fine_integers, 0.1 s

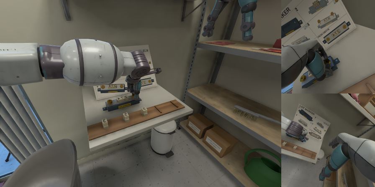R 593 -407 371, 0 0 -100, 100 0 0, 119, tips 21 -14 152, 30 130 154, 6 130 155. L 833 -162 32, 0 2 -100, -100 -9 0, 10, tips 26 -37 132, 26 -78 135, 9 -56 78. Camera 266 -27 397, 82 -26 -51, -30 -96 0
59326,-40722,37057,22224,22201,8,11900,2128,-1356,15192,2995,12956,15361,573,13024,15452,83326,-16181,3227,-23060,21111,281,957,2555,-3699,13221,2625,-7776,13481,867,-5616,7847

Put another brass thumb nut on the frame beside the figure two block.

59308,-40716,37132,22222,22195,5,11900,2124,-1353,15192,2996,12954,15362,572,13023,15453,83326,-16218,3126,-18792,25145,117,0,2573,-4168,13071,2735,-7305,13341,869,-5625,7849
